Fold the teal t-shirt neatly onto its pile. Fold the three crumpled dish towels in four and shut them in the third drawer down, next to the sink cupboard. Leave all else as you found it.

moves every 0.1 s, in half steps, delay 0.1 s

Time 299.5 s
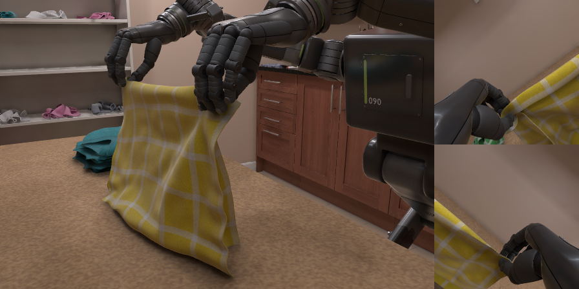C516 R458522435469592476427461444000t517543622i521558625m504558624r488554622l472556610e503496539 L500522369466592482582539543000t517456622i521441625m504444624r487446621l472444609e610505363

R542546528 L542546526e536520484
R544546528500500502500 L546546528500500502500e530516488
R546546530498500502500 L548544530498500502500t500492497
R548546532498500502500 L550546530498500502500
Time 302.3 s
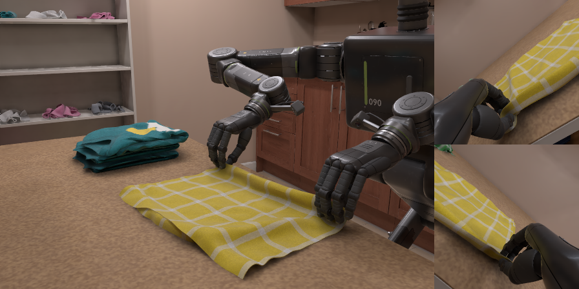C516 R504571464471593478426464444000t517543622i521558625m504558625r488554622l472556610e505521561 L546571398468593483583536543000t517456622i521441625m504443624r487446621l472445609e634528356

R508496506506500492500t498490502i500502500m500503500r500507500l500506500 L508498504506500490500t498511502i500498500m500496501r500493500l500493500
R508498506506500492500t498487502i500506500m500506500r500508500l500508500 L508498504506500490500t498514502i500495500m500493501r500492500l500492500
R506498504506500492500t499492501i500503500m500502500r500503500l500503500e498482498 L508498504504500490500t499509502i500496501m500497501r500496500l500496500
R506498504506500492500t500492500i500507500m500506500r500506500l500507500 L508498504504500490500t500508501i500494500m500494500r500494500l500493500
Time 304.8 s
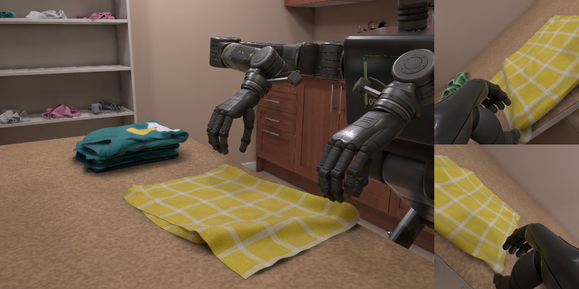C516 R508561467490599492425487435044t515517624i521576625m504577625r488577622l472579610e506510563 L551561401488599495591513540044t515483624i521424625m504423625r487423621l472421609e634518356

R476456486504468496500 L488458516500532496500
R468460484502466496500t500498500i500502500m500502500r500502500l500502500 L486460522500534496500t500502500i500498500m500498500r501498500l500498500
R460466478502466498500e502488502 L482466528502532496500
R452470476502468498500m500501500e498484490 L480470530502532496500t500502500m500499500r500498500
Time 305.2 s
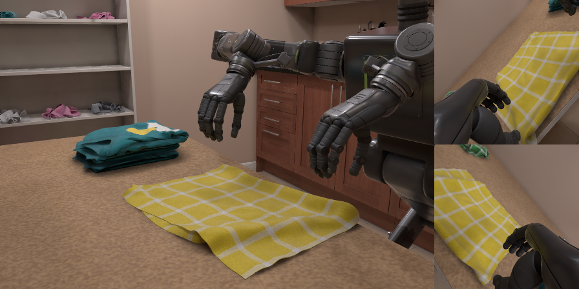C516 R503553465494600493442491419048t514515624i521578625m504579625r488579622l472581610e508507567 L548553404491600497598510517048t515484624i521422625m504421625r487421621l472419609e635514356

R452478474502472498500r500501500 L478478528500528496500
R452484472502474500500t501499500i500501500m500501500r500501500l500501499 L478484530500526496500i500499500m500499500l500499500
R454490474502478500500 L480490528502522496500
R458494476502480500500 L482494524502518498500
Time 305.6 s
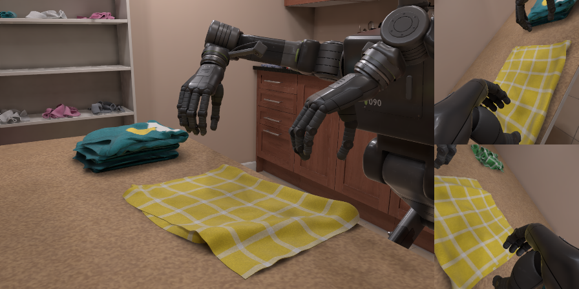C516 R493548459497600494461494408050t515514624i521579625m504580625r488580621l472582609e507505563 L543548411494600499600506496051t515486624i521421625m504420625r487420621l472418609e629512357

R476496486500488500500t500499500 L490498516500512500500
hold
R502496502
hold
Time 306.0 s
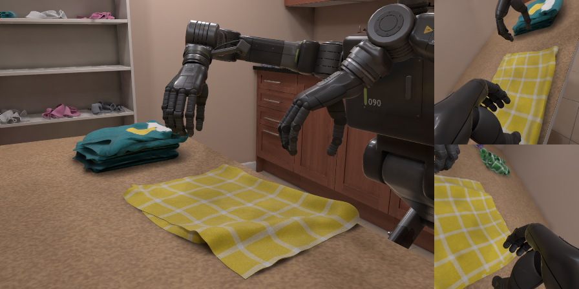C516 R486547455499600495470494405051t515514624i521580625m504580625r488580621l472583609e505506559 L541548414495600500599505486051t515486624i521420625m504420625r487420621l472417609e625512357

L502498500 B501500500
B509501500
B522503500
B535504500
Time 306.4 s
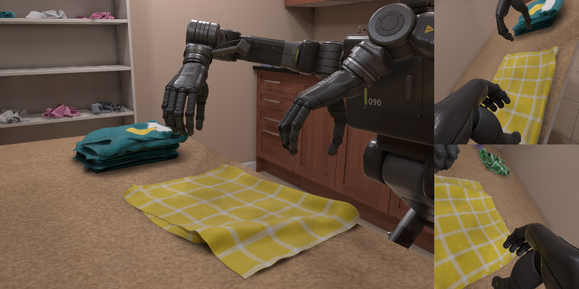C516 R486547455498600494470494405052t515513624i521580625m504580625r488580621l472583609e504506558 L540547414494600500599506486051t515486624i521420625m504420625r487420621l472417609e624512356

B541505500
B538505500
B527504500
R510490506
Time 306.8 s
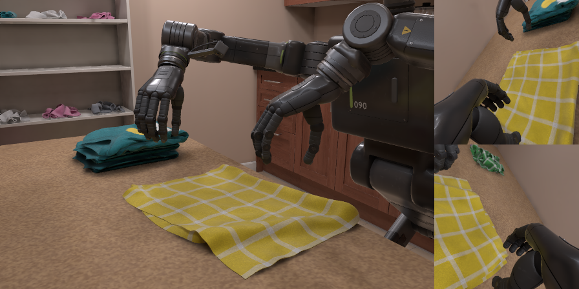C516 R472548444499600495470495405052t515513624i521580625m504580625r488580621l472583609e492506548 L526548403495600501599505486051t515486624i521420625m504420625r487420621l472417609e611512346

hold
hold
hold
hold
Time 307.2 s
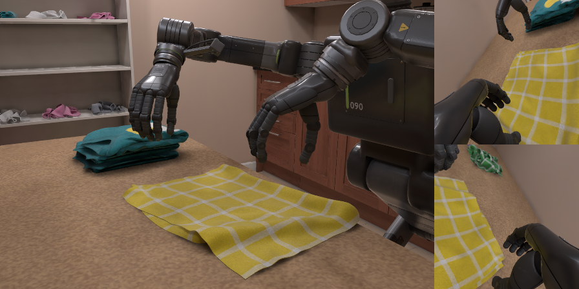C516 R472546444498600494470493405052t515513624i521580625m504580625r488580621l472583609e490506547 L526547402494600500599506486051t515486624i521420625m504420625r487420621l472417609e610511344

hold
hold
hold
hold
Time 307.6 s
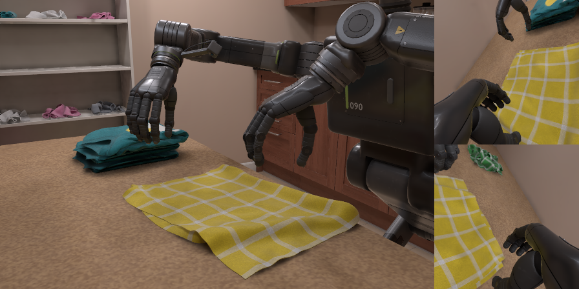C516 R471548443498600495470494405052t515513624i521580625m504580625r488580621l472583609e490506546 L525548401495600501599505486051t515486624i521420625m504420625r487420621l472417609e609512344

hold
R498500496500490500500 L488500530500510498500
R494504494500480500500t500501500 L476500560500520498500
R492508496500476500500 L472502570498524498500
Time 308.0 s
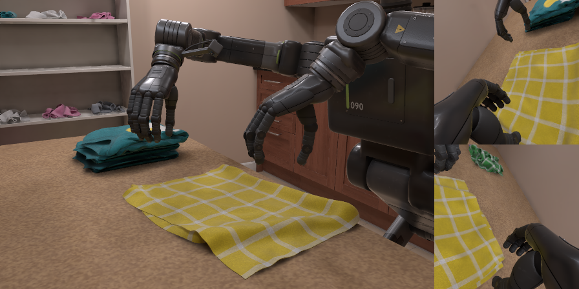C516 R471547442498600494472494404052t515513624i521580625m504580625r488580621l472583609e490506546 L524548404495600501599505484051t515486624i521420625m504420625r487420621l472417609e607512345

R494508496500474500500l500499500 L474502570498524498500i500501500m500501500l500501500
R496508494500474500500m500499500 L476504568500524498500
R496512494500476500500t500501500m500499500r500499500 L476506566500524498500t500499500r500501500e440500526
R496512492500476500500i500499500 L476508564500524498500e442496530
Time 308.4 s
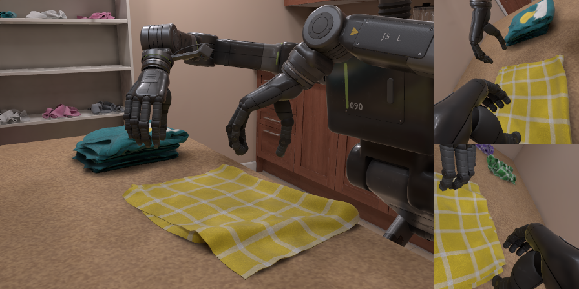C516 R469549441500600494491494401051t515514624i521580625m504580625r488580621l472582609e488509543 L518549419497600500594503466051t515486624i521421625m504421625r487420621l472418609e592512350

R494514492500476500500i500500501 L476508564500524498500
R494516492500476500500i500499500 L476510562500524500500
R496518492500476500500i500499500 L478512560500524498500l500501500
R496516492500476500500 L478514560498524498500
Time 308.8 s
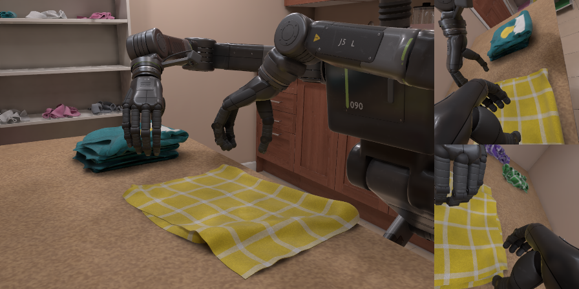C516 R468553440501600495509494401050t515515624i521580625m504579625r488580622l472582609e487512539 L512551433499600500586501449050t515486624i521421625m504421625r487420621l472418609e580512357

R496518492500476500500r500499500l500499500 L478516558498522498500t500499500r500501500
R494522492500476500500m500499500 L478522558498522496500i500501500m500501500
R496526492498476500500m500500501 L478530556496520496500
R496528492498476500500t500505500i500498500m500499500 L480538554496520496500e454514548
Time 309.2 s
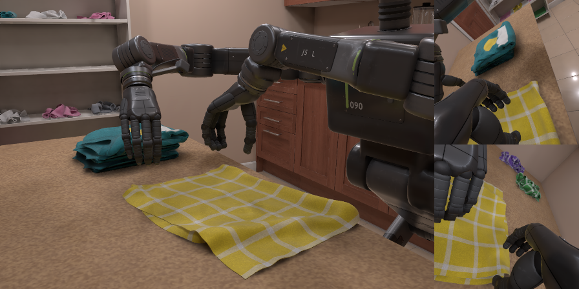C516 R466558438502600495528494404049t515515624i521579625m504579625r488579622l472581609e486516533 L507555446502600498576497435049t515485624i521421625m504421625r487421621l472419609e568514366

R496532492500476500500t500501500i500499500e496514468 L480540552496520498500l500501500
R496532490500476502500 L480542552496520498500t500499500i500501500
R496532490498478502500 L484542548496520498500
R500526494498486500500 L492534530498512498500
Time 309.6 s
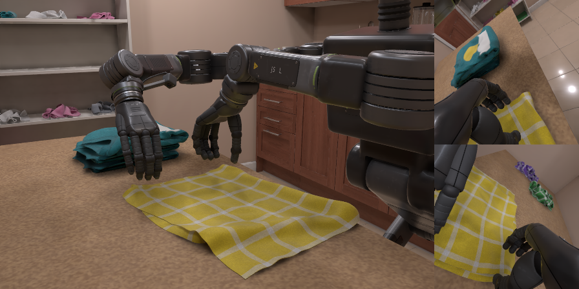C516 R464565436503600494545494411046t515517624i521578625m504578625r488579622l472581609e485520527 L502564458505600494565492424048t515485624i521422625m504422625r487421621l472420609e559518377

R500518498 L498520510500504500500
R502514498 L502514498
R504514498 L504514498
R502514500 L504516498
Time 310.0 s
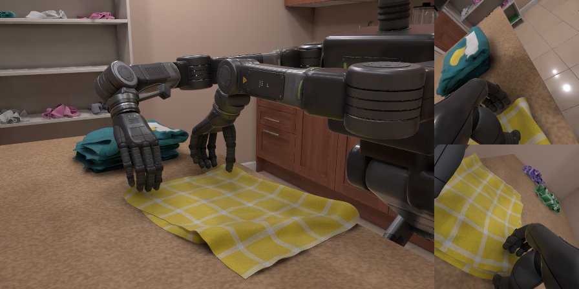C516 R464570435504600493550492414047t515516624i521578625m504578625r488579622l472581609e485523524 L501570462506600493560491421047t515484624i521422625m504422625r487421621l472420609e556522381

R502512502 L502514500
R502506500 L502508500
R502504500 Li500499500
hold
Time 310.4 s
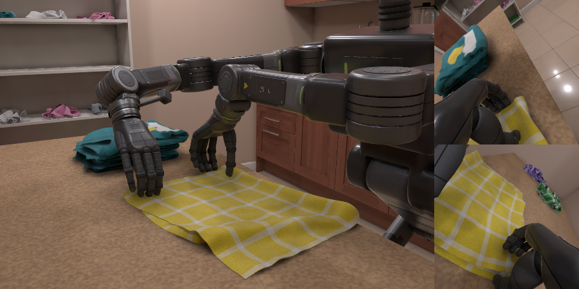C516 R464573435503600494550493414047t515516624i521578625m504578625r488579622l472581609e485525524 L501573462505600494560492421046t515484624i521424625m504423625r487421621l472420609e556523381

Li500498500
Rt500502500i500498500m500497500r500497500l501496500 Lt500498500i500501500m500502500r500503500l500503500
R504504498t500503500m500499500r500494500l501494500 L504506496t500497500m500501500r500507500l500506500
Rt500508500i500496500m500498500r500494500l500494500 L506506494t500492499i500503500m500502500
R504504496t501515498i500493499m500497499 Lt501487498i500506500m500503500r500504500l500504500
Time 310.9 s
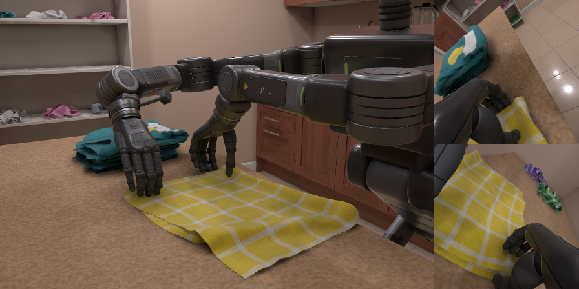C516 R464573435503600494550493414045t515516624i521576625m504576625r488576622l473577609e485525524 L500573462504600494560492421044t515483624i521424625m504423625r487424622l472423609e557523381

R506504494t501519497i500492499m500495499r500498500l500498500 L506506492i500507499m500504499r500502500
Rt501517497i500492499m500495499r500497500l500497500 L508506490t501489498i500510499m500504499r500503500l500503500
R506500496t501511498i500494499m500495500r500495500l500495500 Lt500495499i500509499m500504500r500503500l500503500
R506498496500500500500t500507498i500494499m500495499r500494500l500495500 L508504492t500492498i500509499m500505500r500504500l500504500
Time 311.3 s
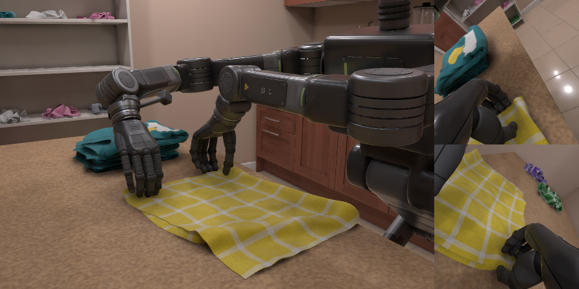C516 R464574435503600494550493414022t516533622i521567624m504572624r488571622l472573609e485525524 L501573461505600494560493421027t516469622i521428624m504427624r487429621l472427609e557524380

R506498496t500505499i500495500m500495500r500495500l500495500 L508504494i500508499m500504500r500503500l500504500
Rt500504499i500496500m500495500r500496500l500496500 L508504494t500494499i500507499m500504500r500503500
R504496496t500504499i500496499m500496500r500497500l500496500 L506502494i500505500m500504500r500503500l500503500
Rt500505499i500496499m500496500r500496500l500496500 L506502492t500497500i500504500m500504500r500504500l500503500
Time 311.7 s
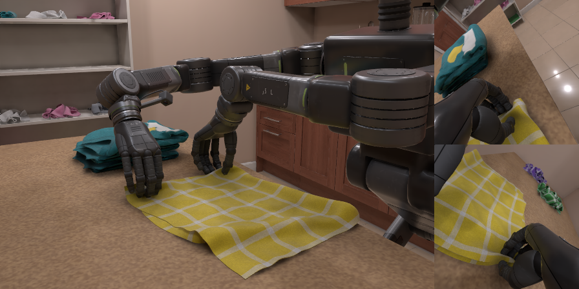C516 R465574434503600494550493414009t516539621i521561624m504566624r488565622l472567609e485525523 L502573460505600494560492421012t516462620i521437623m504432624r487434621l472432609e557524379

R504498496i500496499 L506502492t500497500i500504500m500504500r500504500l500504500
R504498496t500504499m500497499r500497500l500498500 L506502494t500496499i500504499m500504500r500504500l500504500
R506498496t500505499i500496499m500497499r500498500l500498500 L506502494t500496499i500504499m500504500r500503500l500503500
R504498496m500497499r500498500 L508502494t500496499i500504499r500503500l500503500
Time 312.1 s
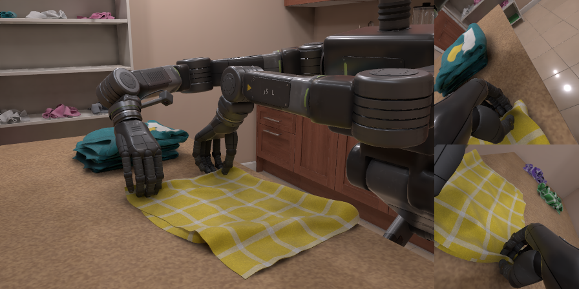C516 R465573433503600494550493414005t516541621i521559623m504563624r488561622l472563609e485525523 L502573460505600493560492421004t516458620i521441624m504437624r487438622l472436609e558524379

R504498496i500496499m500496499l500498500 Lm500503500
Rt500506498i500495499r500498500 Lt500496499i499504499r500502500l500502500
Lm500502500r500502500
Rm500496499l501499500 Li500505499m500502500l500502500
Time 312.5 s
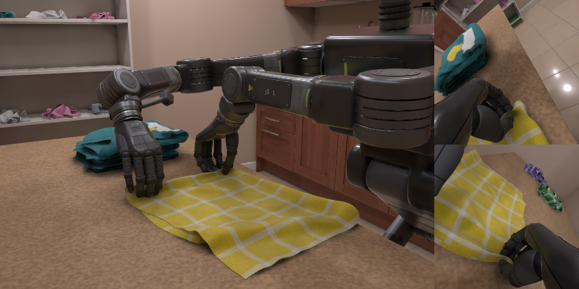C516 R465573433503600494550493414004t516541621i521559624m504562624r488558622l472560609e485525523 L503573459505600493560492421000t516457620i521442623m504440624r487442622l472440609e558524378

Rt500507498i499495499r500499500 Lt501495499i500505499r500502500
Lm500502500
Rm500495499r500499500l500499500 L504502496t501494498i500506498m500502499r500502500l500502500
Rt500508497i500494498r500498500l500498500 Lm501503500
hold
Rm501495498 Lr500501500
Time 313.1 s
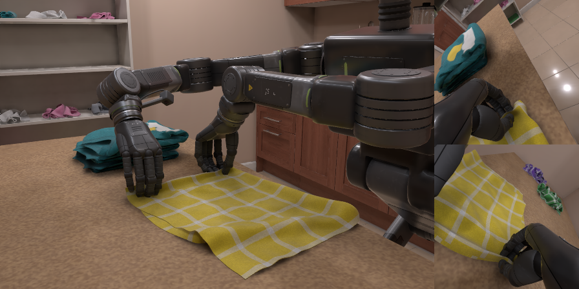C516 R465573433503600494550493414003t516541622i521558624m503561625r488557622l473558609e485525523 L502573459505600493560492421000t516456621i521442624m504442624r487445622l472443609e558524378

Rt500509497 Lt500494498i499507498m500502499
Lr500501500l500501500
Ri500493498 Lt500493498
Li500508498m500502499r500501500
Rr500499500
Lt501492497m500503499r500501500l501501500
R504492496502500500500 L506496494500500500500
R508476490504500502500 L510480490502500502500r500501500l500501500
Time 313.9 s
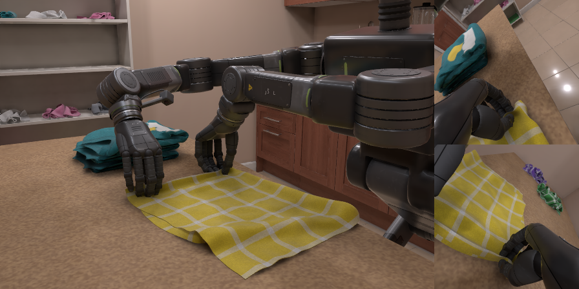C516 R465573433503600494550493414003t516541622i521558625m504561625r487556622l473557609e485525523 L502573459505600494560492421000t516456622i521443625m504443624r487446622l472444609e558524378

R514460484506500504500m500495499r500499499l500499500 L514460486506500504500i499508497
R518450482506500504500e498466482 L516450482508500506500l500501500e520480472
R520448480506500504500t501509497i499493498r500499500e498462476 L518448478508500506500
R520446474506500504500i499492498l500499500 L518446476506500506500
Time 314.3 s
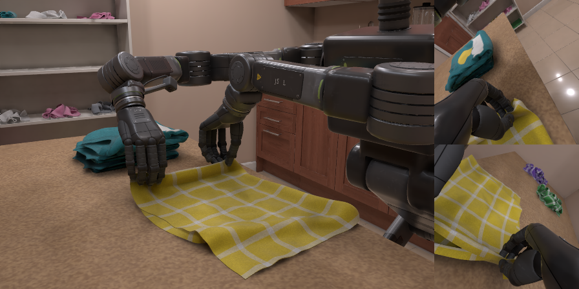C516 R468565430501600498550498414001t516542622i521558625m504558625r488555621l473557609e484520520 L505565456502600498561497420000t516456622i521443625m504444624r487447622l472445609e561521374

R524442468506500504500r500499500 L522440472506500506500
R528440464506502504500t501510496m500496498r500499500l500499500 L526440466506500504500
R530438460506502504500t501511496i500492497r500499500 L530438460506500504500
R532442458506502504500r500499500l500499500 L532442460506500504500
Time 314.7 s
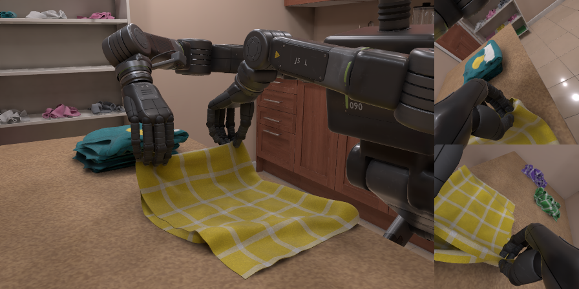C516 R473553423498600503550503413001t516542622i521557625m504558625r487554622l473556609e485513513 L509553449498600503561504421000t516456622i521443625m504444624r487447622l473446609e568517366

R534450456508502504500e512460450 L534450458506500504500
R534458456506502504500i499491497 L534458456506500504500
R534464458506502504500 L532466458506500502500e548494466
R534468458506502504500 L530470460506500502500
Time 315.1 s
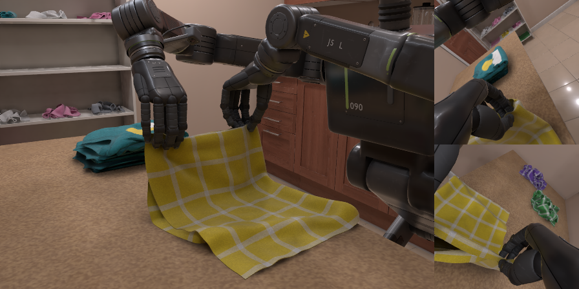C516 R479543413496600508548509413001t516542622i521557625m504558625r488553622l473555609e487505503 L516543440494600507561509421000t516456622i521443625m504444624r487447622l473446609e578515358

R532476462506502504500 L530474464504500504500
R528482464 L530482466504500504500
R522484474502500502500 L522488472
R512492488m500496499 L510494486
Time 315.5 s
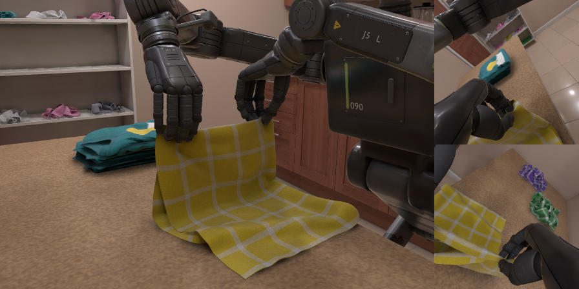C516 R486538405494599512547513413001t516542622i521557625m504557625r488553622l473555609e491500494 L522538432491599511560514422000t516456622i521443625m504444624r487447622l473446609e588515352

L502496500
Rr500499500
Rt501512496l500499500
Rm501496498
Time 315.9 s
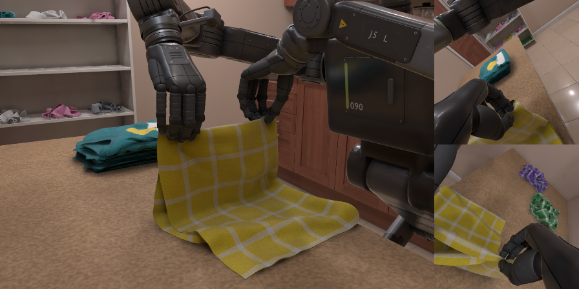C516 R486538404493599512547514413001t516541622i521557625m504557625r487553622l473555609e491500492 L523538431492599511560514421000t516456622i521443625m504444624r487447622l473446609e590515351

hold
Ri499490496m500495498r500499500
Rt501512495
R502498500 L504500500502500500500
R510504490502500500500i500490497 L512506488504500502500
R520510478 L518512476504500504500
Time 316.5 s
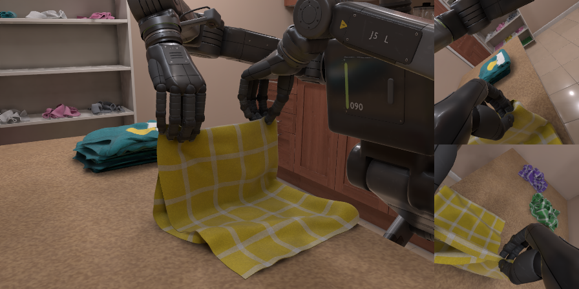C516 R486538403493599512547514413000t516542623i520557625m504557625r488551622l472554609e491500492 L523538431492599512560514422000t516456622i521443625m504444624r487447622l473446609e590515351

R526516470504500502500 L522516470506502506500
R526518468t501513495l500499500e516498468 L526518470508502506500
R526522466502500502500 L528522468508500506500
R528522466502500504500i499490496m501495498 L528524466508500506500
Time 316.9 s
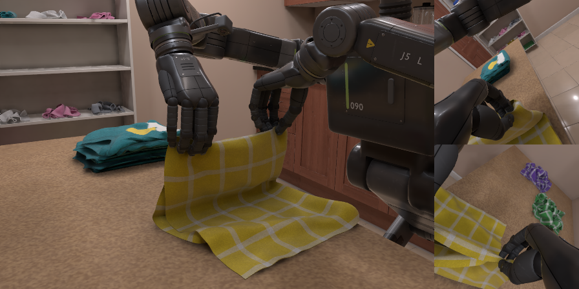C516 R491542397493599515547516413000t516542623i521557626m504557625r488551622l472553609e494500485 L528542424487598517559521422000t516456622i521443625m504444624r487447622l473446609e600521347

R530528464504500504500 L528530464508500506500
R530530462 L530532462508500506500
R532536462502500502500 L532536460510500506500e578522494
R530538464502500502500 L530538462510500508500
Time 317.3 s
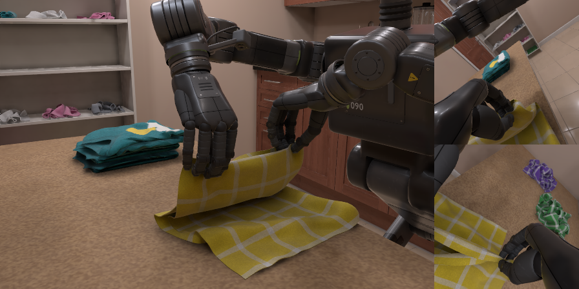C516 R498549388491598517547519414000t516541623i521557626m504557625r488551622l472553609e498502477 L534549415483596523558529424000t516456622i521443625m504444624r487447622l473446609e615528344

R530538464502500502500 L530540464510500508500
R528538466502500502500 L528542466510500508500
R524536468502500502500 L524538468510500506500
R524534470 L524534472508500506500
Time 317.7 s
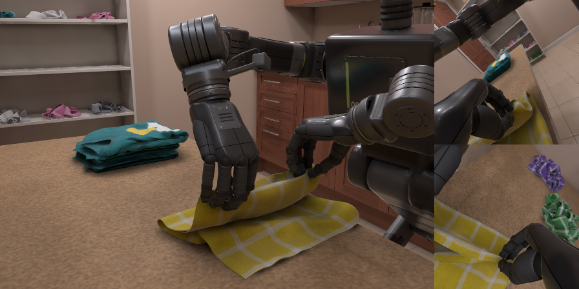C516 R504557380489598519546522414000t516541623i521557626m504557625r488551622l472553609e504507468 L540558407477592531556538427000t516456622i521443625m504444624r487447622l473446609e631532344

R522530474502500502500 L522530474508500506500
R520526478 L520528476506500504500
R518524480 L518526478506500504500
R516520484 L514522482504500504500
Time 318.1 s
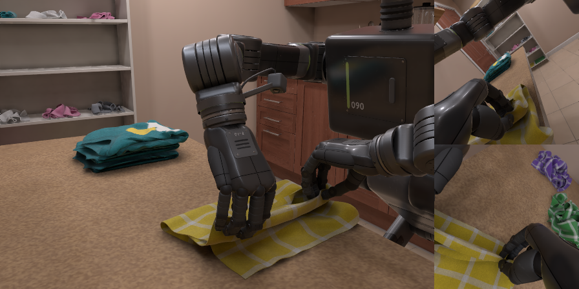C516 R508564374489597521546524415000t516541623i521557626m504557625r488551622l472553609e510511460 L544564401473589536554545429000t516456622i521443625m504444624r487447622l473446609e641534346

R510510492 L508512492502500502500
hold
hold
L500496502
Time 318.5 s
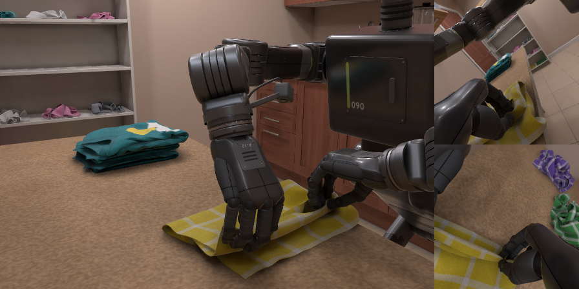C516 R510567372489597521546524415000t516541623i521557626m504557625r488551622l472553609e513513457 L546567399472588537554547430000t516456622i521443625m504444624r487447622l473446609e645534347

R500498502
hold
R502498502502500500500
hold
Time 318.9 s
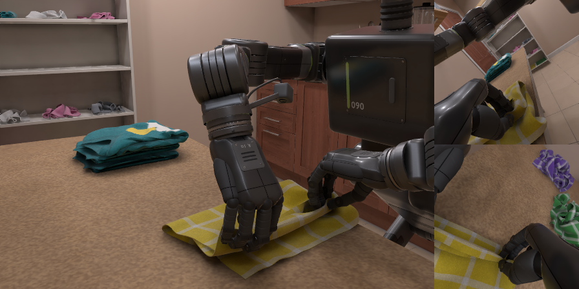C516 R510567371489597521546524415000t516541623i521557626m504557625r488551622l472553609e513513457 L546567399472588537554547430000t516456622i521443625m504444624r487447622l473446609e645534347

R502498504498500500500 L500500504498500500500
R500502506494500498500 L500502504492500494500
R498504506492500496500 L500504506488500490500
R498506504492500496500e486502512 L500506506486500488500
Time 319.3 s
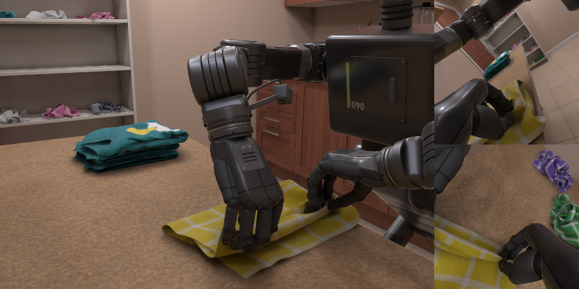C516 R510568372490598519546522414000t516541623i521557626m504557625r488551622l472553609e512513458 L546568399474590534555543428000t516456622i521443625m504444624r487447622l473446609e644534347

R502506502492500496500t501512496 L500506502486500490500
R504502500492500496500t500507498i500494498m500497499r500502500l500503501 L502500498488500492500t500497499i499505499m500501500r500498500l500498500
R506498498492500494500t499496500i500501499m500502499r500508500l499507501 L504498498490500492500t499507502i500499500m500496501r500493500l500494500
R504496498492500494500t499491501i500504500m500504500l500507500 L504498498490500494500t499511502i500496500m500495501r500492500
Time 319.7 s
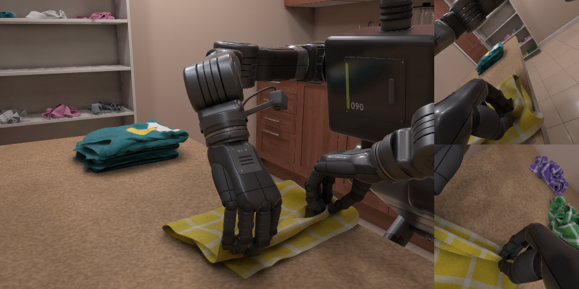C516 R510569371493599513547515413001t516541623i521557626m504557626r488552622l472555609e509514461 L546569398481595525558532425000t516457622i521443625m504444624r487446622l473445609e641533346

R504498498492500496500r500507500l500506500 L504498498490500494500t500512502i500494500m500494501r500493500l500493500e494488496
R504498498492500496500t500490501i500507500m500506500r500507500l500507500 L504496498490500494500t500509501i500493500m500494500r500494500l500493500
R504498498490500496500t500495501i500504500m500504500l500506500 L504496496490500494500m500496500l500494500
R504498498490502496500t500494500i500506500m500506500r500507500l500508500 L504498498492500492500t500505500i500495500m500495500r500494500l500493500
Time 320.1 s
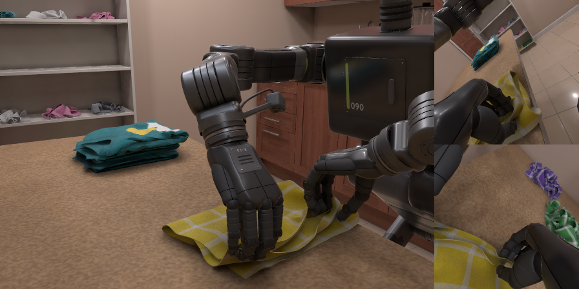C516 R511569370496600507548508412017t515530624i521563625m504563625r487562621l472564609e507516463 L547569397485597519559524423018t515470624i521437625m504437625r487437622l473435609e639531345

R506498498492500496500t500497500i500503500m500503500r500504500l501504500 L504498498492500492500
R506498498492500496500t500494500i500506500m500506500r500506500l500506500 L504498498490500494500t500506500i500494500m500494500r500494500l500494500
R506498496492500494500t500497500i500503500m500503500r500503500l500503500 L506498496490500494500t500504500i500497500m500496500
R508498492490500494500t500496500i500504500m500504500r500504500l500504500 L508498492490500492500t500504500i500497500m500497500r500497500l500497500
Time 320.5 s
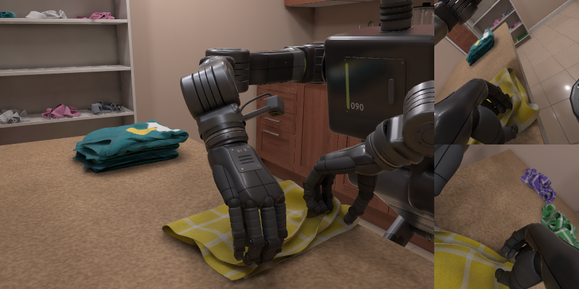C516 R512569368499600501547501412029t515525625i521569625m504569625r487569621l472571609e505518465 L548569396491599512560515421029t515475624i521431625m504431625r487430622l473428609e637530345

R512498488490500494500 L512498486488500490500
R514500486490500496500 L514498484486500490500m500499500
R514500486490500496500 L514498484486500490500l500499500
R514500486490500494500 L512498486486500490500
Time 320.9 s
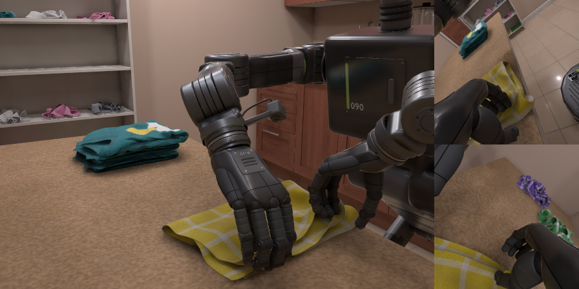C516 R515569365503600494547493412034t515522624i521571625m504572625r487572622l472574609e505520465 L551569392498600503561504421034t515478624i521429625m504429625r487428622l473426609e637529344

R514498486488500494500l500501500 L512498486486500490500i500499500r500499500
R512498486488500494500 L512498484488500490500
R510498490490500496500 L510500488490500492500
R506498496 L506498496494500496500
